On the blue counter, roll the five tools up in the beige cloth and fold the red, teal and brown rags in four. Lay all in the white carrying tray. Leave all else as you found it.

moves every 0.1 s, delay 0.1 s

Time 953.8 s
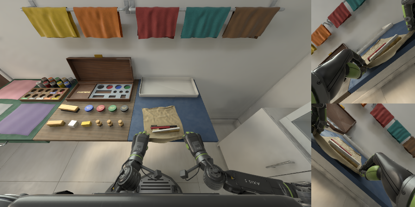C549 R540642309493584554478446581000t514546624i521552626m503547625r487547622l473549610e620596241 L486641309508584554484555418000t516455622i521443625m504446624r487448622l473447609e426624207 E500549

R499491509490499500500 L499493508490503501500
R500491509490499500500 L499493508490502500500
R500492510490499501500 L498494509490502500500
R500494510490499501500t501497501i500499499m501503500r500504500l500503500 L498495509490502500500
R500494510490499500500l500504500 L499495509490502500500
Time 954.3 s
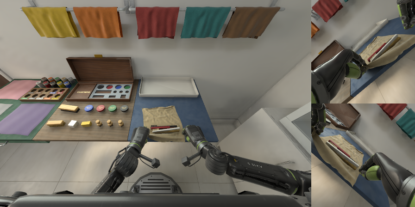C549 R540638313492592537477462589000t514546624i521552626m503547625r487547622l473549610e621591248 L486638312509592538480539410000t516455622i521443625m504446624r487448622l473447609e424627220 E500549

R499495510490499500500t501499500i500497499 L499496509490502500500
R499497510489500501500t501507498i500493498m500499499 L499497509490502500500
R499497511489500501500t501502499i500495498m500500499 L499497509489501500500
R500497511490500501500i500496499 L499497509490501500500
R499497509491500501500t500501499 L498497508491501499500
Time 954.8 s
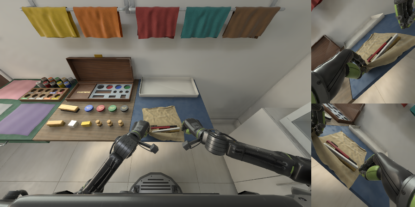C549 R540636318491598519477480595000t515545624i522553626m504550625r487551622l473553610e621588256 L486637316510598519476521405000t516455622i521443625m504446624r487448622l473447609e427629234 E500549

R499497506493500500500t500502499 L499498506493501499500
R499497505495500500500e500494510 L499498504495501500500
Rt500502499 L499498502497500500500
R500499500499500500500 L499499500
hold
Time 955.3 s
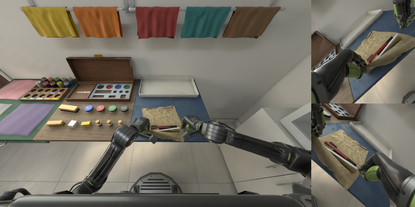C549 R540636320490599509477489597000t515544624i522552626m504550625r487551622l473553610e620586261 L486636318511599509475511404000t515455622i521443625m504446624r487448622l473447609e429629242 E500549

hold
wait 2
Ri500497499 L499499499
Rt500502499 L499498498
Ri500498499
Rt500502499 L499499499
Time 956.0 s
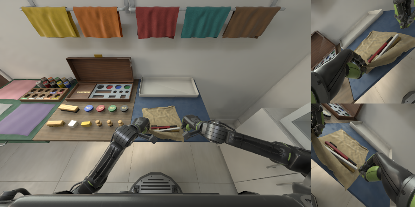C549 R540636320490599508477489597000t515543624i522551626m504550625r487551622l473553610e620586261 L486636318511599509475511404000t515455622i521443625m504446624r487448622l473447609e429629242 E500549

hold
hold
hold
Ri500501500
hold
hold
hold
Rt500503498
hold
Rm500499500
Rt500503499
hold
Ri501502500
hold
hold
hold
hold
hold
hold
Rt500503499
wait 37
Ri500503500
hold
hold
hold
hold
hold
hold
hold
hold
Rt499502499
hold
hold
hold
Rt500503499
hold
hold
hold
hold
hold
Ri501502500
hold
hold
R499501495503501499500i501503501
R499502490506503499500t500501499i501505501m500502500r500501500l500501500
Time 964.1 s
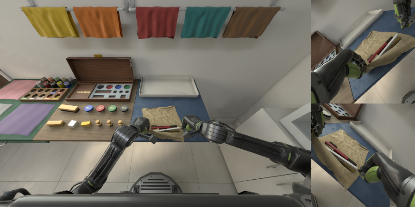C549 R540636320490599508477489597000t514541623i522549625m504549625r487551622l473553610e620586261 L486636318511599509475511404000t515455622i521443625m504446624r487448622l473447609e429629242 E500549

R498503486508505499500t499495500i501508501m500506500r500505500l500505500
R498503485510505499500t499491501i500509501m500508501r500507500l499507500
R498504484510505499500t500488501i500514501m500511501r500508499l500506499
R498505485510505499500t501494501i500511501m500506501r500506500l500506500
R498505487511504499500t501493501i499510499m500508500r500508500l500508500
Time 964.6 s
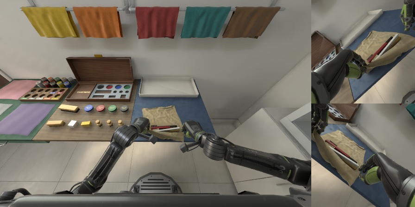C549 R540638314493597524484475596009t513533624i523557628m504558625r487558621l472559609e620591255 L486636318511599509475511404000t515455622i521443625m504446624r487448622l473447609e429629242 E500549

R498506488511503499500t501496500i499505498
R498508490511502500500t500494500i499506499m500507500r500507500l500507500
R498509492513501500500t500496500i500504499m500504500
R498511492514500501500t500494500i500506500m500506500r500507500l500507500
R498512493514500502500t501495500i500505500m500505500r500506500l500506500
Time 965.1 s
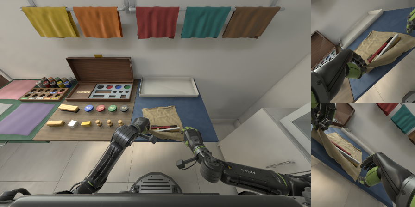C549 R539641309495589545488455589028t514525624i522569626m504568626r487568621l472570609e618598246 L486636318511599509475511404000t515455622i521443625m504446624r487448622l473447609e429629242 E500549

R498513493514500502500t501495500i499505500m500506500r500506500l500506500
R498512494513500502500t501496501i499504500m500505500r500505500l500505500
R498511497510500501500
R498510498507499501500t500498500e496505500
R498508499
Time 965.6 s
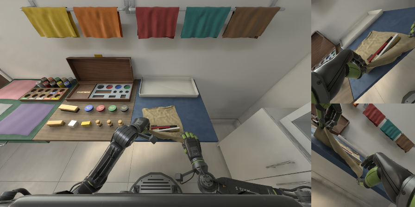C549 R539648307492576564490435576043t515518625i521576626m504576626r487576621l472578609e615603239 L486636318511599509475511404000t515455622i521443625m504446624r487448622l473447609e429629242 E500549

R499506501
R499507501
R499507502
R499505502
R499502501
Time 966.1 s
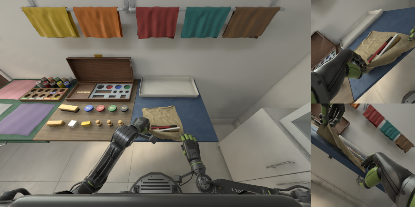C549 R538652307491574566490433574044t515517624i521576626m504576626r487577621l472579609e613604239 L486636318511599509475511404000t515455622i521443625m504446624r487448622l473447609e429629242 E500549

R499501500501501500500
R499500498502501500500t500502500i500499500m500499500r500495500l500495500
R500500497504500500500t500501500r500499500l500499500
R500501497505500500500t500501500r500496500l500496500
R499501496506501500500t500505499i500496499m500498499r500495500l500496500
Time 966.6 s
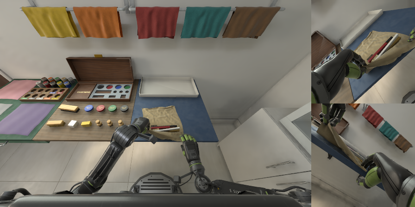C549 R538653307491572569491431571042t515518624i521575626m504576626r487574621l472576609e612605239 L486636318511599509475511404000t515455622i521443625m504446624r487448622l473447609e429629242 E500549

R499500496507501501500t500503500i500497500m500497500r500499500l500499500
R499500496506501501500t500505500i500497500m500498500r500497500l500497500
R499500496505501501500t500501500m500498500r500501500l500501500
R499500497504500500500t500505499i500497499r500496500l501496500
R499499499503500500500t500501500i500497500m500497500r500499500l501499500
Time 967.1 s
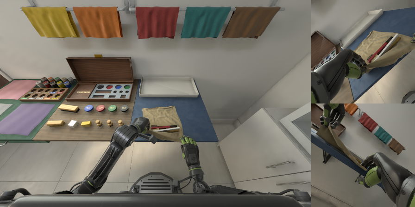C549 R538653305491564576493423563035t515523624i521572625m504573625r487571621l472573609e610608237 L486636318511599509475511404000t515455622i521443625m504446624r487448622l473447609e429629242 E500549

R499498500t500504500i500497500m500499500r500496500l500496500
Rt500501501i500497500m500496500r500499500l500499500
R499498501t500504500m500498500r500497500l500496500
R499498501t500501500i500497500m500496500r500499500l500499500
R499498501t500505499i500497500m500499500r500496500l500496500
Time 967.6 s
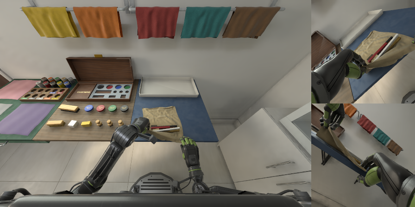C549 R538653305491562578493421561027t515527624i521569625m504569625r487567621l472569609e610608237 L486636318511599509475511404000t515455622i521443625m504446624r487448622l473447609e429629242 E500549

R499498501t500499500i501500500r500499500l500499500
Rt500506499i500497499m500498499r500497500l500497500
Rt500498501i500499500m499500500r500501500l500501500
Rt500504500i500497500m500499500r500497500l500498500
Rt499497501i500500501r500503500l500503500
hold
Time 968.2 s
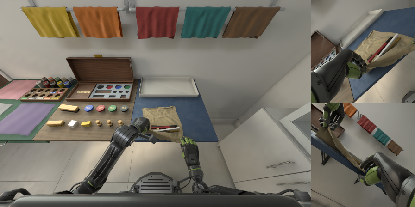C549 R538652306491562578493421561021t515531624i521566625m504567625r487563622l472566610e610608237 L486636318511599509475511404000t515455622i521443625m504446624r487448622l473447609e429629242 E500549

Ri500501500
Rt500498500
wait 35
R500498501t500503499i500498499r500494500l500494500
R499497502499500500500t501509498i500495499m500498500
R499496503498500500500t500505500i500495500m500496500r500496500l500497500
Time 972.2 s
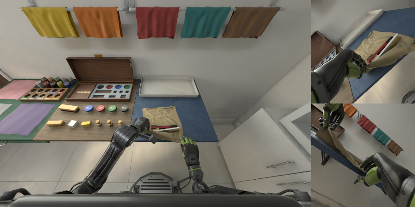C549 R538652306491562578493421561024t515528624i521566625m504567625r487566622l472567610e610608237 L486636318511599509475511404000t515455622i521443625m504446624r487448622l473447609e429629242 E500549

R499496502497500500500t500502501m500496501r500497500l500497500
R500496502496500499500t500501501i500497500m500495500
R500496502495500499500t500503500i500496500m500495500r500496500l500496500
R499496501495500499500t500501500i500499500m500499500r500496500l501496500
R499496500494500499500t500508498i500496499m500498499r500496500l501496500
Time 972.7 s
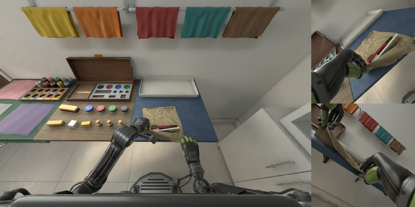C549 R538651307492567574492426566011t515534624i521560625m504560625r487559622l472561610e611607238 L486636318511599509475511404000t515455622i521443625m504446624r487448622l473447609e429629242 E500549

R499495500493500499500t501515495i500493497m500496498r500497500l500497500
R499493499494500500500t502519493i499491497m500495498r500498500
R499494499495500500500t501511496i499495498
R499496500496500499500t501507498i500496499r500499500l500499500
Rt502507497i500494498r500499500
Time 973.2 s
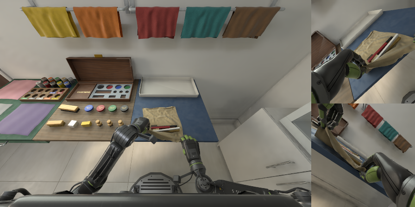C549 R537649306492575566492434574000t515544622i520556624m504555624r487555622l472557610e613604238 L486636318511599509475511404000t515455622i521443625m504446624r487448622l473447609e429629242 E500549

R499498500499500500500t502509497i500493498m500498500r500498500l500499500
R500498499499500500500t502510496i499492498l500499500
Rt502511495i499491497m500497499
Rt502512495r500499500l500498500
R499500500i500491497m500497499
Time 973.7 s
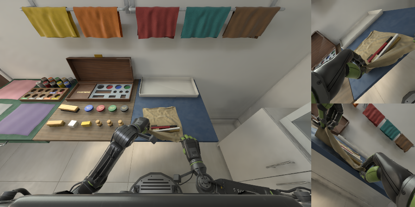C549 R538648306493577564491436576000t515545622i521556625m504554624r487552622l472555610e614604238 L486636318511599509475511404000t515455622i521443625m504446624r487448622l473447609e429629242 E500549

hold
Rr500499500
Ri499490496
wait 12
R500496501498499499500
R501493503496498498500
R501490504495498497500
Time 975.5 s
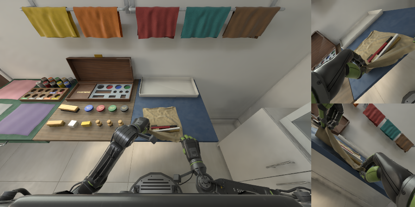C549 R538648306493577563491437577000t515545622i521556625m504553624r487551622l472553610e614603239 L486636318511599509475511404000t515455622i521443625m504446624r487448622l473447609e429629242 E500549

R501489504495497497500
R501489505494497498500
R501489506493497498500
R501489506492497499500
R501490507491497499500
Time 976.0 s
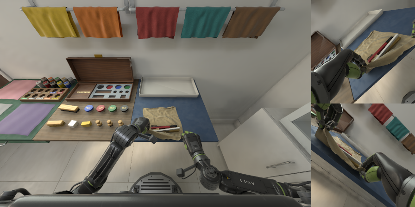C549 R538643309493584554484446583000t515545622i521556625m504553624r487551622l472553610e618598242 L486636318511599509475511404000t515455622i521443625m504446624r487448622l473447609e429629242 E500549

R501490509491497500500
R501490509490497500500
R501491510490498500500
R501492510490498500500
R500494509490498500500
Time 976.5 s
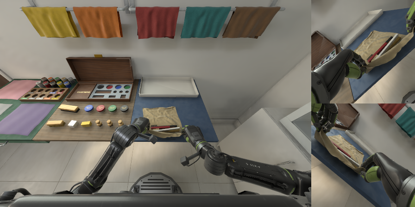C549 R539638313492592538479462590000t515545622i521556625m504553624r487551622l472553610e621592249 L486636318511599509475511404000t515455622i521443625m504446624r487448622l473447609e429629242 E500549

R500495509490499500500
R501496510490499500500e501490516
R501497510491499500500
R501497510491499500500
R500496509492499501500
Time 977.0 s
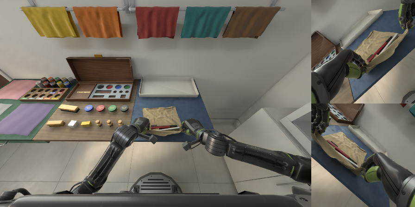C549 R540637318491598520477479595000t515545622i521556625m504553624r487551622l472553610e621587257 L486636318511599509475511404000t515455622i521443625m504446624r487448622l473447609e429629242 E500549

R500497507494500501500
R499498504495500500500
R499498502
hold
R500499500500500500500
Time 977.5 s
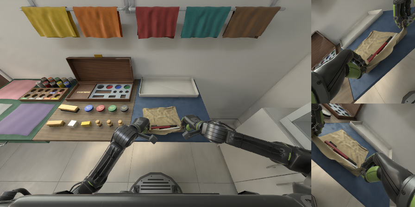C549 R540636321490599509477489597000t515545622i521556625m504553624r487551622l472553610e621585261 L486636318511599509475511404000t515455622i521443625m504446624r487448622l473447609e429629242 E500549

hold
hold
R499499499
hold
hold
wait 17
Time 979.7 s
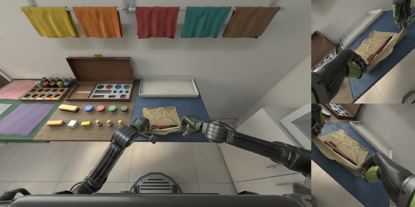C549 R540636321490599509477489597000t515545622i521556625m504553624r487551622l472553610e621585261 L486636318511599509475511404000t515455622i521443625m504446624r487448622l473447609e429629242 E500549

hold
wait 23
R499499501497500500500 L499499501497500500500
R500499504494500500500 L499499503494500500500
R500499506492500501500 L499499505492500499500e498496521
R500499507491500501500 L499500505491500499500e492494526
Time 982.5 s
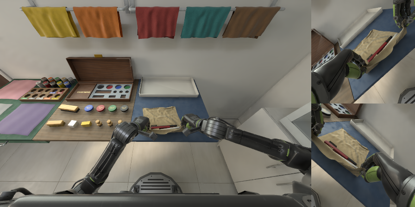C549 R541636322489599503477495597000t515545622i521556625m504553624r487551622l472553610e620585263 L486636319511599503475506403000t515455622i521443625m504446624r487448622l473447609e430629245 E500549

R500499508490500500500 L498500505490500500500e497494525
R499499508489500500500 L498499506489500499500e504495522
R499499507489500501500 L499498506489500499500e502493523
R500500506489500501500 L499499505489500499500e497492524
R500500506489500501500 L499500504489500499500e498492521
